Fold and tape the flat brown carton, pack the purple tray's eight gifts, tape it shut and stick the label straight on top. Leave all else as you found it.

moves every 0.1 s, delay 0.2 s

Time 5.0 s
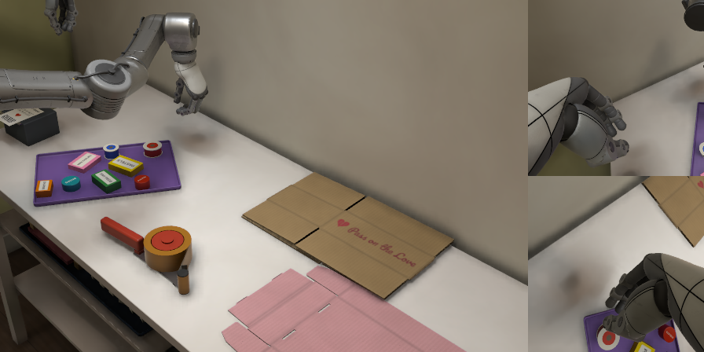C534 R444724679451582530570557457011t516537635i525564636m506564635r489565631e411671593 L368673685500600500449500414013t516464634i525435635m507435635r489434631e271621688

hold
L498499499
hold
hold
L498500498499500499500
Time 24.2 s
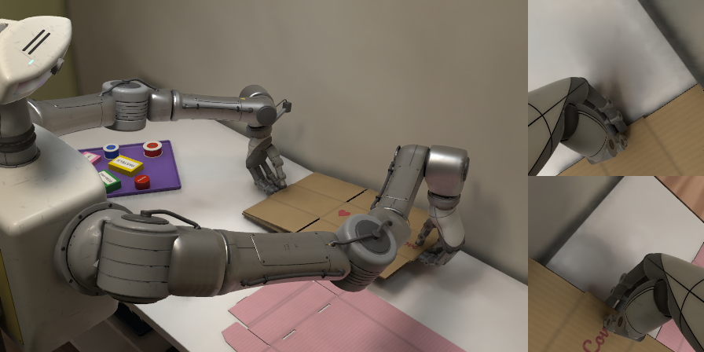C534 R590744549460583540559557442011t516537634i525564636m507564636r489564631e538686473 L512755626553568449549427453005t517457633i525437635m506436634r489439631e422681593

R496515501493500493500 Lt499504501i500499500r500497500
R496515501495500495500 Lt499506502m500500501r500496500
R496515500497500497500 L500501496502501502500i500498501r500496500
R497515500498500497500m499497498 L501501495506501506500t499503501
R496514501498500497500 L502501494511500511500
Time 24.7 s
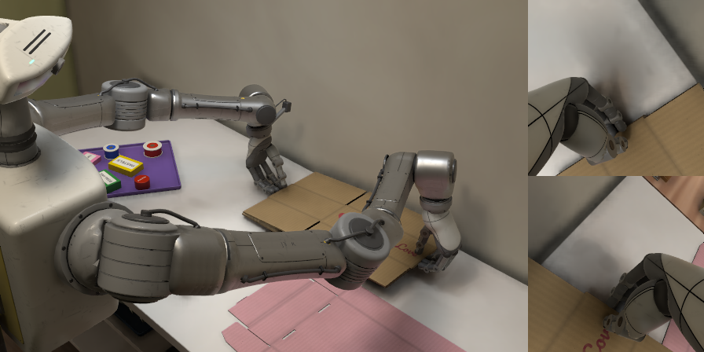C534 R590752549468589531564545437010t516537634i524563635m507563635r489564631e535688477 L512755626552569450550428452011t516462634i525436635m506436635r489435631e422681593

R496511501497500496500i500498500 L503501494512500513500
R498505499m500498499 L500501496508500508500m500499500
R499501498499500498500i500498500 L498500499504500503500
R497500499 L498501499
R495499502t500502499i500500499m501501500 L500499497
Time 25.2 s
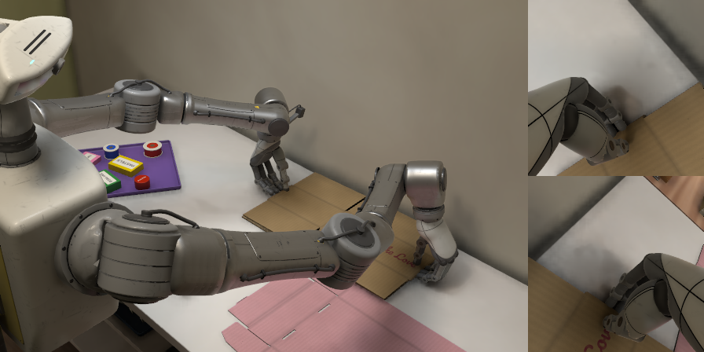C534 R591757549472592528566539436010t516536635i525562635m506562634r489564631e533690479 L512757625540583461559444442012t516463635i525435636m506435635r489434631e428680589

R494498503500500501500m501502501 L502499494498500497500
R493497504501500502500 L502499494495500495500m501499501
R493494504503500503500i500499500 L502500495492500492500
R494489503504499503500t500502499 L502500495490500490500i500503499m500502500
R494486503503499503500t500506498i499494498m499495498 L502501494490501489500m500504499
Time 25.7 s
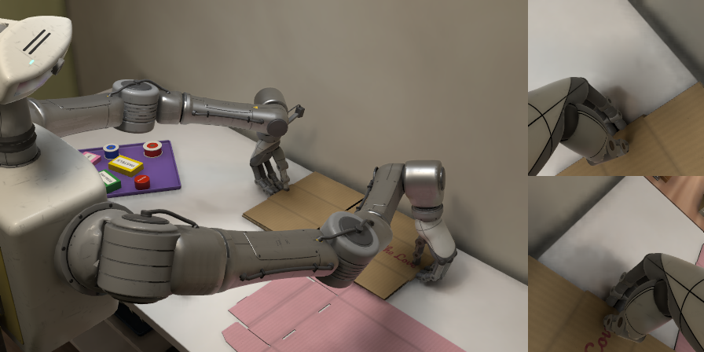C534 R589757549471592528565540436013t516538634i525567636m507567636r489566632e533690480 L513756625543580458558440444015t516464635i525433636m507432636r489434631e427680591

R494483504503500503500t500506499 L502502494491501490500i499504499m500505499
R495482504503500503500t500504500 L503502493493500493500i499504499m500506499
R496482503504500504500t499501500m500494498 L504501492t500497500i499503499m500502499r500502500
R497482502507499507500e505490498 L504502492t500495499i500503499m500503499r500505500
R497484500509499509500e507490495 L503504493t501492498i499505499r500505500
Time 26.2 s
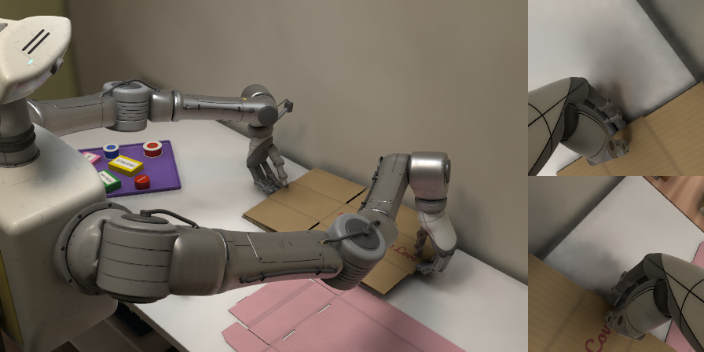C534 R589748550467588533563547438009t517543633i525568636m506569636r489566631e535688476 L512755626552569449550427453014t516463635i525434636m507433636r489434631e422682593

R497489500507500507500t499500500 Lt500494498r500502500
Rt499501500i499494499 Lt500495498i499504499r500502499
Rt499501500 L502502494t500497499i500504499m500501500r500502499
Rt499500500 L502502494t500497499
Rt499493502i500497500m500497500 Lt499498499m500501499r500501500
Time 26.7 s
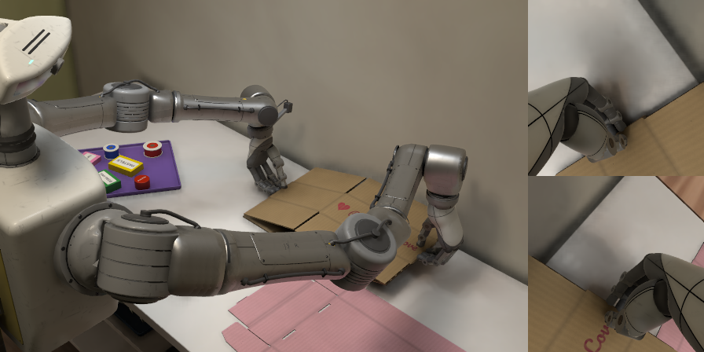C534 R589744550459582539559557442007t517543633i525567636m507567636r489564631e538686473 L512755625552568449549427453003t518455632i524436635m507436635r489438631e422682593

Lt499499499
R496499502t499495501i500496499m500496499 Lt499499500
R496498502502500502500t500501500m500496498r500499500 Lt499499500
R497492500511500511500i499494498r500495500 L500502496t499499500
R498485499522500522500t501508498i499492498m499495498r500496500 L497502499t499499499i499503499
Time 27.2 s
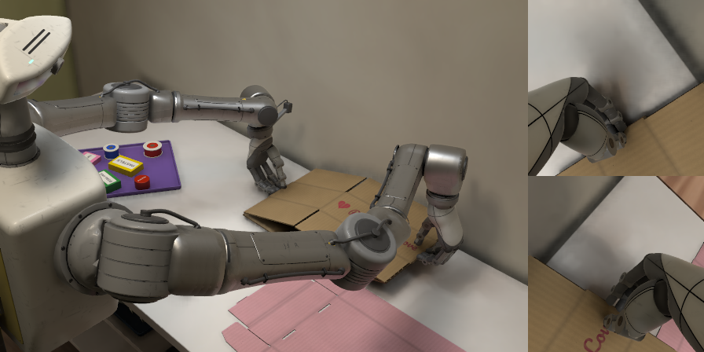C534 R589744550459582540559557442014t516537634i526567636m507567636r489565631e538685473 L512756626552568449549427453000t518454632i525437635m507437634r489440631e422682593

R494479503526500526500t500506498r500499500 L496501499t499497499i499504499
R489475510525500525500t500505498r500499500 L496501500t500496498i499504498
R480473518519499519500t499500500i499498500m500498500r500501500 L497500499t500495498i499505498m500501499r500501500
R473473523513499513500t499495501i500502500m500501500r500502500 L497500499t500495498i499506498m500503498
R468473527505499504500t498489502i500509501m500505501r500507500 L497501499t499495498i499508497
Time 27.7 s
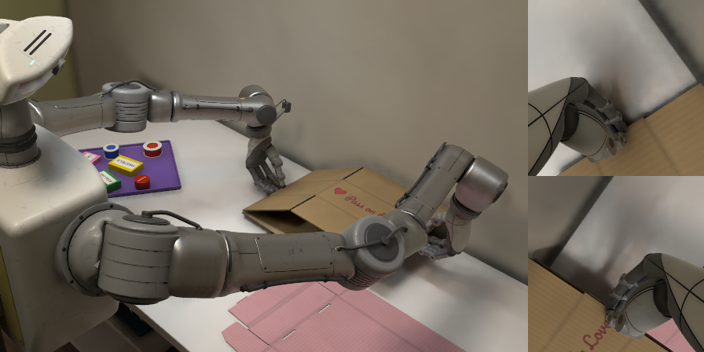C534 R587734552436544563531590469001t518545632i525561635m506563634r489562631e540682471 L512755626553567449549426453000t518452631i524436635m507435636r489439631e421682593

R465475529498500498500t499494502i501509503m500502501r500503500 L497499500t499500500i500504498m499502499
R463477531495501494500t499492501i501508501m500504500r500505500 L495499502t499499500i500504499
R461481533495503493500t499496500i500502500m500501500r500502500e495502509 L494499503t499498500r500501500
R460485533495505491500t499494500i500505500m500505500r500505500e493502512 L493500504t499496499i499505499m500501500e502497500
R460489533495505490500t499493499i500507500m500507500r500507500 L493499504t499495498i499506498m500502500e502496499
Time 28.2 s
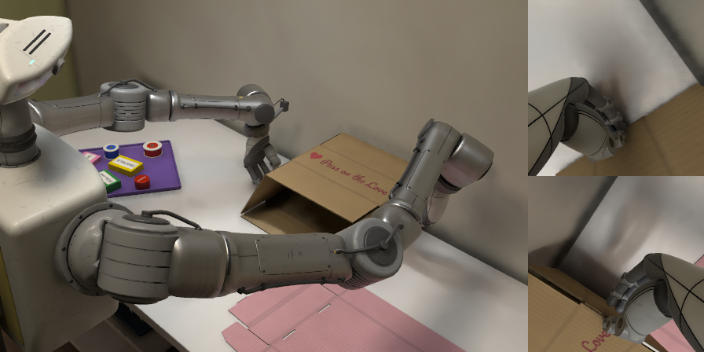C534 R570720568438543565531590470021t515530635i525568635m506567635r489568631e539685471 L510755628553567448548426454000t519451631i524439634m506438634r489440631e420682594

R460493533494505489500t499493499 L492497504500500499500t500493498i499507498e502500500
R461497533493505488500r500504500 L491497505499500497500t500493497m500502499e498502501
R467501528493504488500t500500501m500501500 L485489512500500492500t499499499i499502498m500498500r500496500
R474504522495503490500t500503500 L479478519501499486500t497513502i500494500m501491501r500490500
R478506518495503491500t501504500m501501500 L473472523502498483500t496522503i501487501m501486502
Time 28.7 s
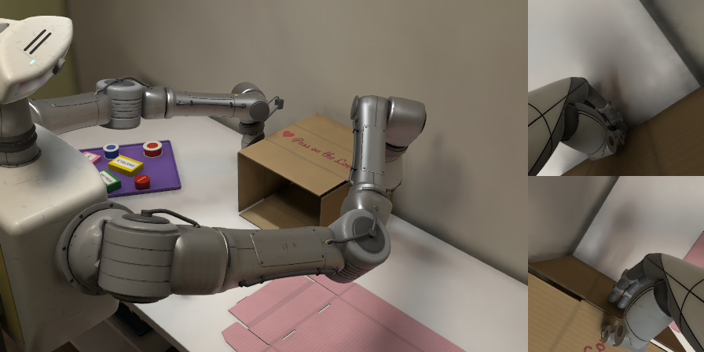C534 R554718584452560564543580458036t514522634i525574635m506574635r489575631e533685481 L507755631555565448546424454000t519449631i525440635m506440633r489441631e414681598

R478508517495503492500t501505499i500499500r500498500 L472471525502498481500t496521503i501487501m500488501r500489500
R475516521494503490500t501509498i500497499m500499500r500494500 L464474536504501474500i500491501m500493501r500491500
R473524523493502489500 L456477546506505465500
R480519517495501492500t501510499 L467483537508510460500
R493507505t501509499r500499500 L490488517510513461500
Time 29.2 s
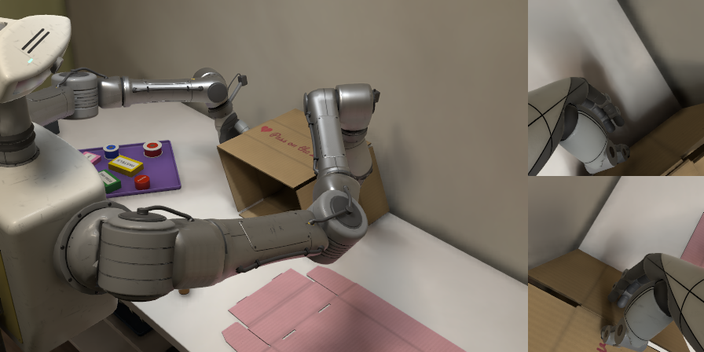C534 R543724595467573559554566448034t514523634i525573635m507574635r489572631e524685494 L493741646576543450515415450030t515472634i525426635m506426635r489426631e381684606

R511490489503500504500t500506499i500499500 L521495485507513474500
R524477476506499510500t500497501i500503501m500502501r500506500 L542499462503512489500e531513491
R532473468509497513500t499495501 L547501455500511497500e539504493
R534478466509496515500t499494501 L540503461500510500500t500502501
R532485468509495515500 L532505468500510500500t499504501
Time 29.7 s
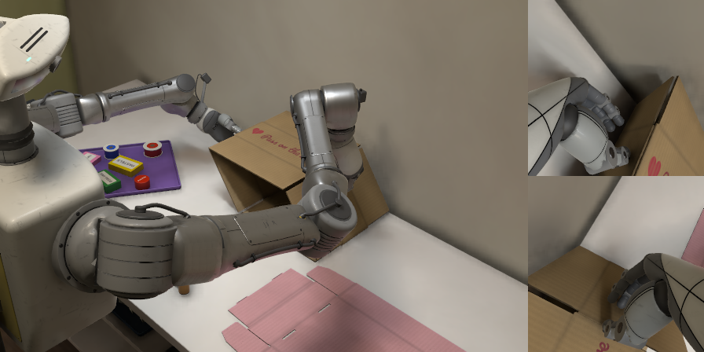C534 R547720591462569562550571451028t515530634i525574635m506575635r489574631e529686487 L500736642575512434465424445029t515471633i525425636m507425635r489424631e386695602

R530491471509494515500e517496475 L525506476500509500500
R525500476516492523500t500501500m500497499e511502480 L515504484
R520507483525489531500 L506501491500502500500
R513518489531489524500m500496499 L501500496
R509527495533491509500m500499500
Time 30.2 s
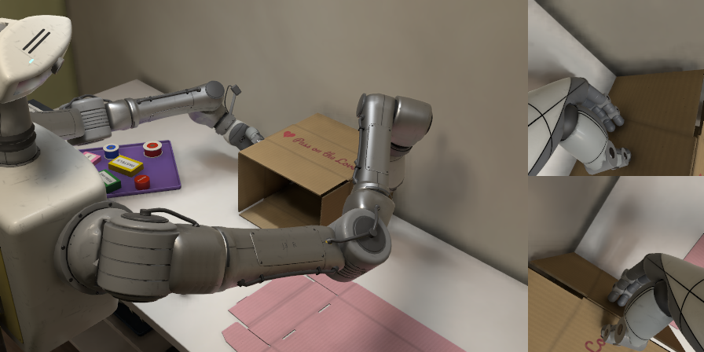C534 R560717578433531568523595479033t514526634i525574635m507576635r489576631e536687475 L510739632566512426458424450033t514475634i525425636m507425635r489424631e398695599

R505535499529492492500 Lt500499500
R504538502526493479500
R502539503523495472500t501508499
R501541503521496472500t504525499
R499526505515498480500 L502500497
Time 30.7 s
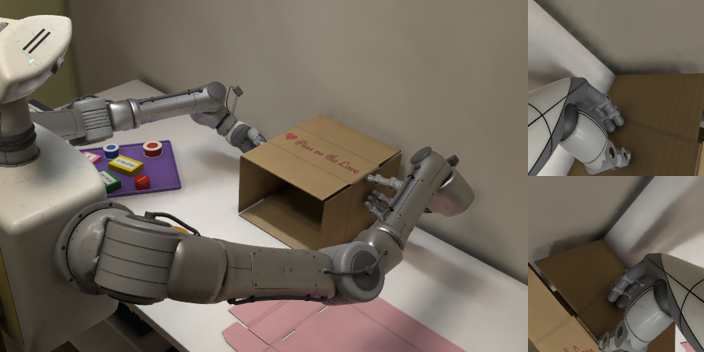C534 R564731577424507564535588531046t512513635i525574635m507575635r489576631e532701470 L510738632566512426458424450033t515474634i524425636m507425635r489424631e399695599

R496508504t501503500 L503498495
L501497495
Rt500498500
R496498502 L502498495
Rt500497500 Li501501500
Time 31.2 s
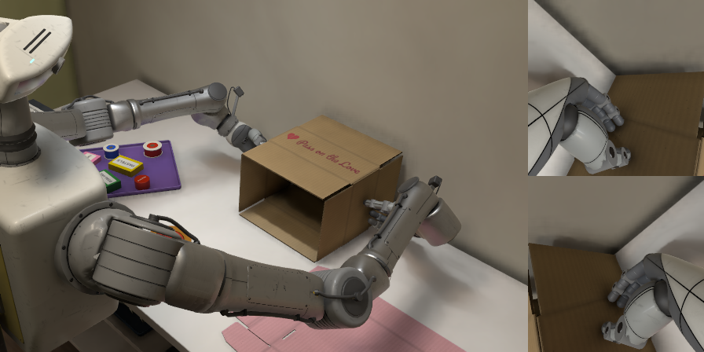C534 R564739579424512564548576543030t515529634i525574635m507575635r489576631e529707468 L511739632566512426458424450032t515473634i524424636m507425635r489424631e398695599

hold
R494496501499500500500 L501497495500500501500
R492486500495501504500t500497501 L498486495495499504500t500501500
R488475499491501510500 L495474494489499508500i500501499
R482470498487502515500 L489470492484498512500
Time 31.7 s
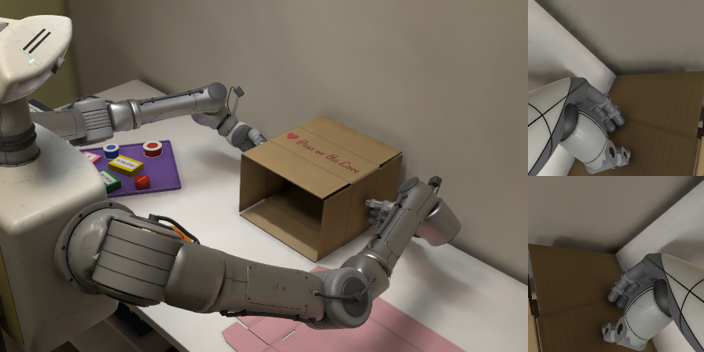C534 R564738578424512564548577542031t515528633i525575635m507575635r489576631e530707467 L511738631566512426459423451031t515472634i525425636m507425635r489424631e398694599

R476473495484504519500 L483473489481497515500t499503501
R470476493482505521500 L477476487478496517500i499501500
R466479491480505523500e504496497 L473478486476496519500t499504501i499500501e488481509
R463482490478505523500e504496497 L470481485476495521500t499505501e487481509
R460486489476506523500 L467484484476495522500i500499500e487483508
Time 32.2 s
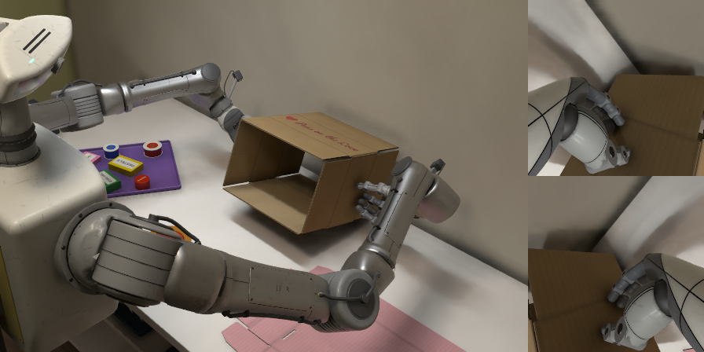C534 R553724575427503568517597514032t515527634i525574635m507575635r489576631e532706463 L500725628569504428487402482030t515471634i525426635m507425635r489424631e389686605

R459491488475506523500 L466489484476495523500
R460495488474506522500 L466494484477495525500t499505501
R462500489474505521500 L468499485479496525500t499506500
R464505490474504520500 L470504486480497525500m500498500
R468510491476503518500t499497501 L475509488482497523500
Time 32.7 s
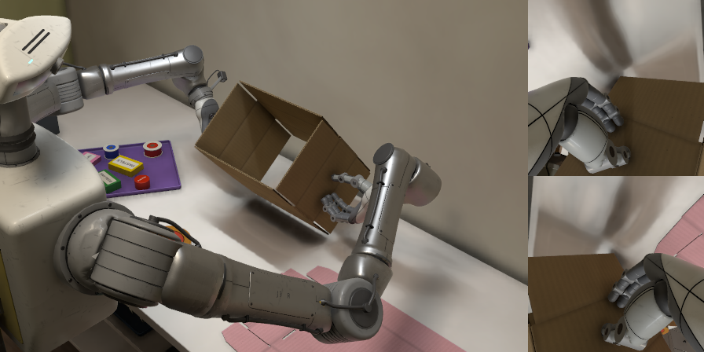C534 R537720569434504575479595476032t515527634i525575635m507575635r489576631e532708460 L484721623575505434524405520031t515473634i525425635m507426635r489424631e380679608

R473514492478502516500 L479512489483498522500t499504501
R479516494481501514500e498497511 L485515491485499519500t500499500m500500501
R485517497484500511500e502490511 L491516492488500516500t500493499i500503499m500502500
R491513499489499507500e501491510 L497513494493500510500t501488498i500506499m500504500
R494509499e500495509 L499508495t501487497m500503499
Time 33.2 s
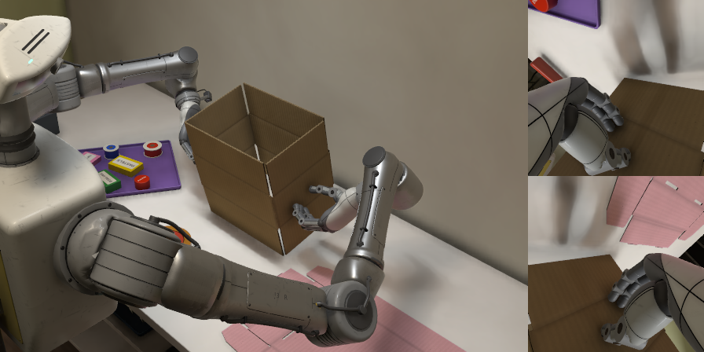C534 R525727565436513576451569447033t514526635i525575635m507575635r489576631e532708461 L472728619575513435554431548034t514475634i525425635m507425635r489424631e383679607

R500504496t500499500 L495504501t500502501i500497501m500498500
R506500491500499498500t501504500i500499500m500500501r500498500e505493497 L490500507501501499500t498509502m500496501
R510495488506497492500t501508499i500496500m500496500r500495500e508493489 L489494509510503489500t498513502i500492501m500493501r500496500
R511491488514495485500t501508499m500495500r500495500 L491488508521506476500t498510500i500491500m500491500r500493500
R508489489519493481500t501507500i500496500m500495500r500495500 L491484506527508469500t498510500i500490500m500490500r500490500e456495503
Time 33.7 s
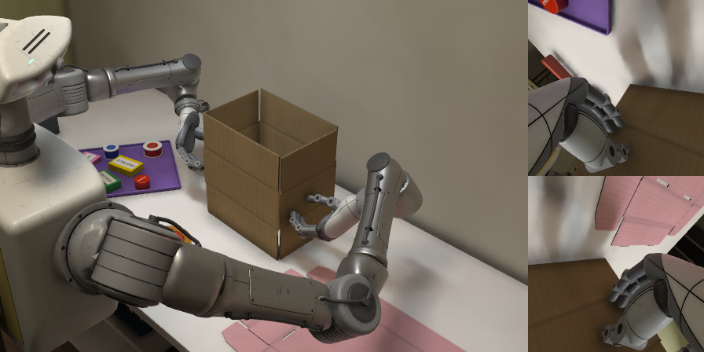C534 R526730562435515574452568444030t515527635i525573635m507573635r489574631e534706459 L469731621574514434554430547034t514474634i525425635m507424635r489423631e382680607

R507487490520492480500i500496500m500496500r500496500 L491483506528508467500t498510500i500489500m500489500r500489500
R506486492519492480500t500505498i500497499m500498499 L492483507528508467500t498511500i500489500m500489500r500489500
R504486494519493481500t502519494i499489497m500493498 L494484507528507468500t498511500i500489500m500489500r500489500
R501485496520493481500t500499500i500499500m500499500 L495483506528507468500t498511500i500489500m500489500r500489500
R499483496520493481500t500503499i500499500m500499500 L496481504529508468500t498511500i500489500m500489500r500489500
